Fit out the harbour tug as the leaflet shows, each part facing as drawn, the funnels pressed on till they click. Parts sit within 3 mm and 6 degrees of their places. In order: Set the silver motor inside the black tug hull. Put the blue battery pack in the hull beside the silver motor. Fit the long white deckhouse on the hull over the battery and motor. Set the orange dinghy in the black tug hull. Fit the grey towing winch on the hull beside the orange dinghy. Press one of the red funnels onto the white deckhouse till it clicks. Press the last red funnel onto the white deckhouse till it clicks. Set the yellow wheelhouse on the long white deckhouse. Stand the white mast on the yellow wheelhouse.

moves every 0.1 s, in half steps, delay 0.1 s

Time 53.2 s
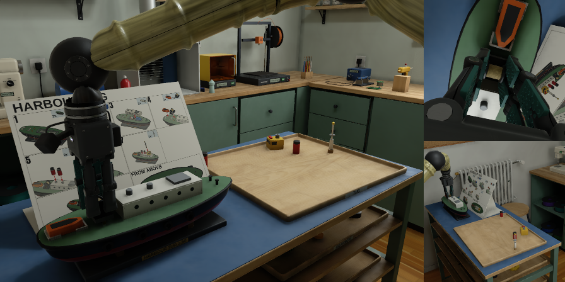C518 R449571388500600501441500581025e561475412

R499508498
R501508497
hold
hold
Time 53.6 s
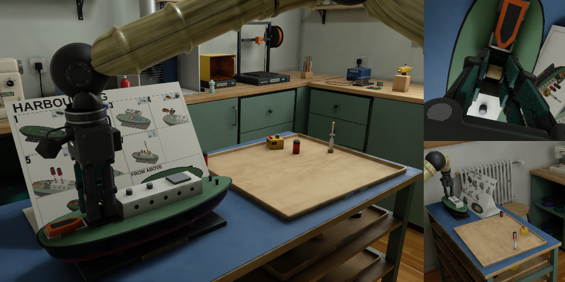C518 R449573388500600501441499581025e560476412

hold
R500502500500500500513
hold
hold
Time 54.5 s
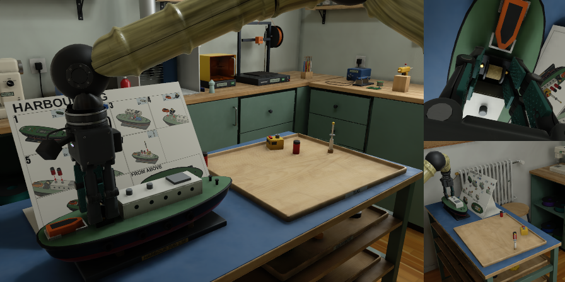C518 R450573388500600501441499581038e560476412

R512434511e526478507
R525422527
R543434550
R559458567
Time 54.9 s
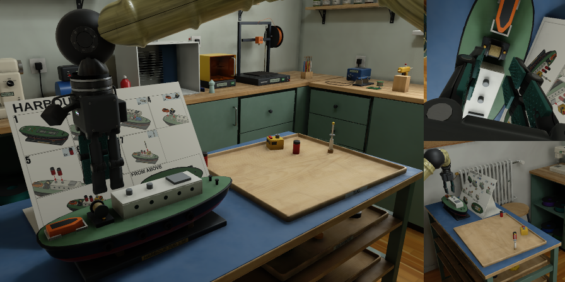C518 R453559392499600501441499581038e566471413

R567480575e574494547
R569494579e575504551
R571506580e573508548
R568508577e572508543
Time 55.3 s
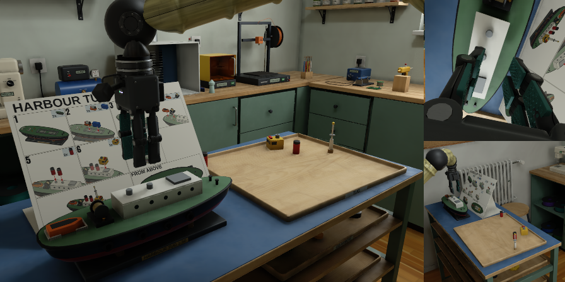C518 R468556409499600500441499581038e582469422

R570510576e571510542
R571512578e572512539
R569512579e570516537
R568510577
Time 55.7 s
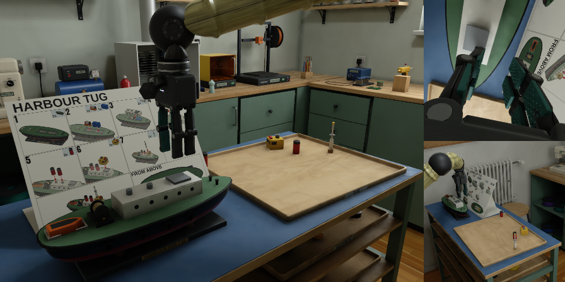C518 R484558426499600500441499581038e598471431

R568512577499500498503
R568510577e570522530
R569510579e569524528
R571512578e570524525
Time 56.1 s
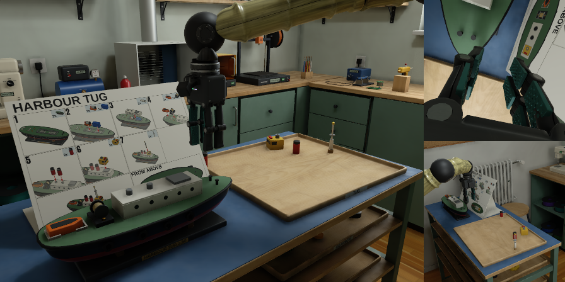C518 R499561443500600500441500581041e614476438

R571512578e566526523
R568510577e567526520
R568510577e563528518
R569512579e563528515
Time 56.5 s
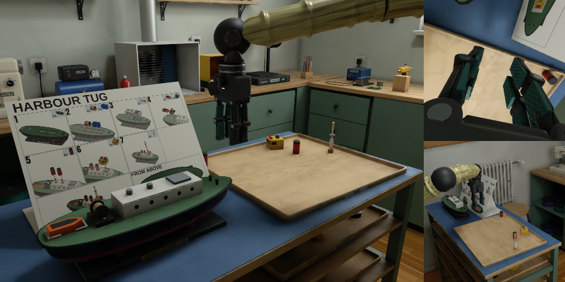C518 R515564460500600499441500581041e630481444

R569512579e560530515
R568510577e558530512
R571510578e555530511
R571510578e553528508
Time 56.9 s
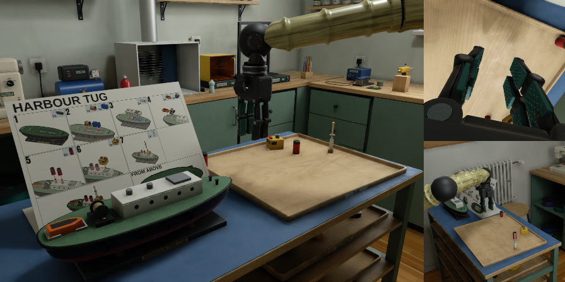C518 R530566477500600499441500581041e643488447

R568510577e550530507
R568512577e545532506
R568512577e542530506
R568510577e539530505
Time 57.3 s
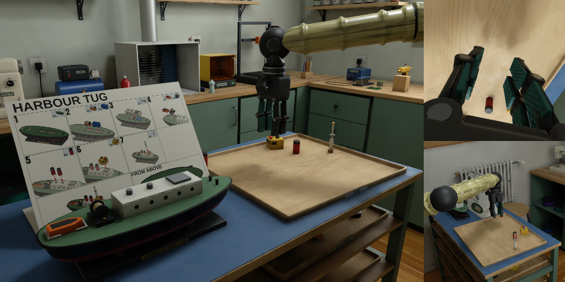C518 R546569494500600499441501581041e654495449

R569510579
R568514577
R565516572
R558520565
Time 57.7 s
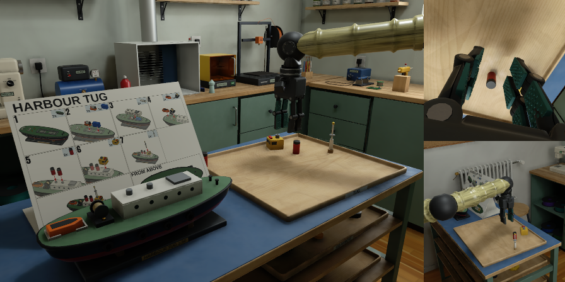C518 R561572511500600499441501581041e662502450

R546526551e515526504
R531530535
R516528516
R502520503
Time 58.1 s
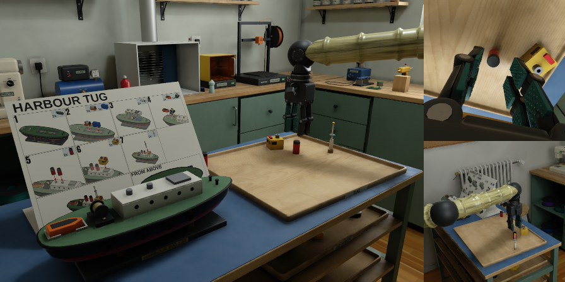C518 R570579522500600499441501581041e666507450

R497508495
hold
hold
hold
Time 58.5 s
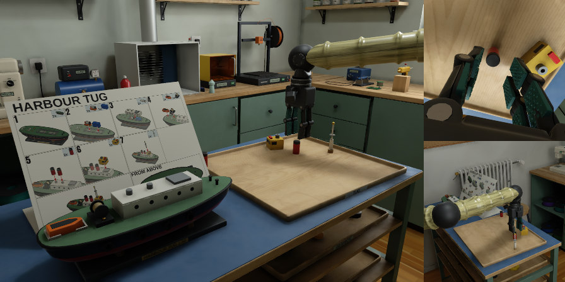C518 R571581523500600500441501581041e666507450

hold
R496498493
R496496491
R496498491
